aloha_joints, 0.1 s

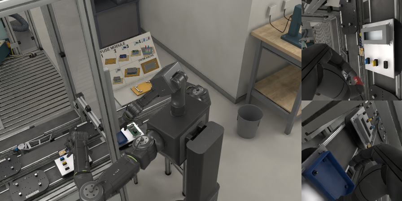R joints 71 23 -88 119 41 -66 20, 425 72 89, 33 -10 -94, 27 96 -1, 61, tips 13 4 106, 20 78 106, 6 78 105, -8 34 55, -18 33 49. L joints 80 97 -73 132 70 -64 -22, 426 401 209, 29 56 -78, -67 70 25, 6, tips 13 -26 105, 13 -53 105, 5 -38 52, -9 -36 47, -18 -35 43. Torso joints 859. Base. Camera -582 812 1420, 52 -53 -67, -74 -67 -6
[1.393, 1.692, -1.271, 2.302, 1.220, -1.112, -0.392, 0.08, 0.013, -0.026, 0.105, 0.013, -0.053, 0.105, 0.005, -0.038, 0.052, -0.009, -0.036, 0.047, -0.018, -0.035, 0.043, 1.238, 0.397, -1.529, 2.076, 0.720, -1.151, 0.347, 0.75, 0.013, 0.004, 0.106, 0.020, 0.078, 0.106, 0.006, 0.078, 0.105, -0.008, 0.034, 0.055, -0.018, 0.033, 0.049, 0.859, 0.000, 0.000, 0.000]

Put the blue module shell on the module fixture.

[1.391, 1.695, -1.275, 2.302, 1.216, -1.106, -0.392, 0.00, 0.014, -0.039, 0.101, 0.015, -0.041, 0.101, 0.005, -0.038, 0.052, -0.009, -0.036, 0.047, -0.018, -0.035, 0.043, 1.236, 0.391, -1.541, 2.059, 0.706, -1.134, 0.349, 0.87, 0.013, -0.002, 0.105, 0.020, 0.081, 0.105, 0.005, 0.081, 0.105, -0.008, 0.034, 0.055, -0.018, 0.033, 0.049, 0.861, 0.000, 0.000, 0.000]
